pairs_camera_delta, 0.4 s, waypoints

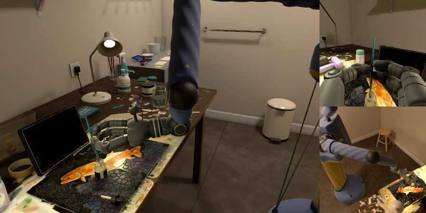R -203 98 721, -98 17 -3, -10 -40 91, 0, tips 0 -13 158, 15 9 159, -15 9 159. Camera 521, -1 -92 -40

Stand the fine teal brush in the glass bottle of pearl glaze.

position x=+4 y=+23 z=+11 rotation rx=+0.0 ry=+0.0 rz=-0.1 thumb thumb_x=+0 thumb_y=+1 thumb_z=-1 index index_x=+0 index_y=-1 index_z=-1 middle middle_x=+0 middle_y=-1 middle_z=-1
